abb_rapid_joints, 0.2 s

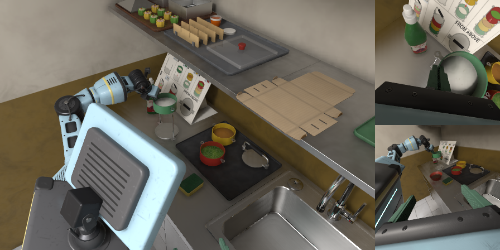R joints 83 35 -21 130 -74 72 -5, 360 -64 319, 2 95 -32, 100 -1 3, 110. L joints 69 112 -44 85 -95 64 38, 354 794 200, 36 46 -81, 79 -61 1, 3. Torso joints 429. Base. Camera 249 -407 1037, 17 74 -65, 98 -22 0
T_ROB_R: MoveAbsJ [83.3,35.5,-21.0,129.7,-73.6,72.0,-4.6], vmax, fine, tool0;
T_ROB_R: g_MoveTo 110.0;
T_ROB_L: MoveAbsJ [68.9,111.6,-44.2,85.3,-95.4,63.9,37.5], vmax, fine, tool0;
T_ROB_L: g_MoveTo 3.3;
Set_torso [429.4];
Set_base [0.0,0.0,0.0];

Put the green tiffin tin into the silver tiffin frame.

T_ROB_R: MoveAbsJ [83.2,35.5,-20.9,129.7,-73.5,72.0,-4.6], vmax, fine, tool0;
T_ROB_L: MoveAbsJ [69.0,111.5,-46.4,85.6,-95.1,62.2,38.1], vmax, fine, tool0;
T_ROB_L: g_MoveTo 0.1;
Set_base [-0.2,0.1,0.0];
